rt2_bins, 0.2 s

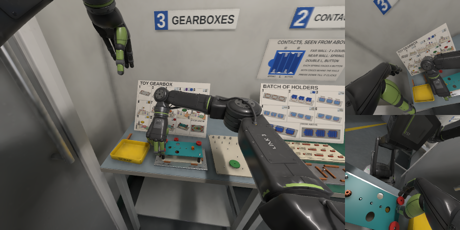R 470 -164 60, -1 -2 -100, -78 62 0, 21, tips 14 28 125, 24 64 125, 6 64 125, -10 42 56, -22 42 51. L 516 -80 388, -1 0 -100, -94 33 1, 96, tips 15 12 123, 21 -106 124, 4 -106 125, -13 -107 122, -28 -104 102. Base. Camera 105 -40 446, 79 -37 -50, -42 -91 0

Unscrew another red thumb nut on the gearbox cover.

0 128 128 128 127 126 47 182 128 127 128 128 129 128 128 129 128 128 128 128 128 128 128 128 128 128 128 128 128 0 128 128 128 128 128 128 128 128 128 128 128 128 128 128 128 128 128 128
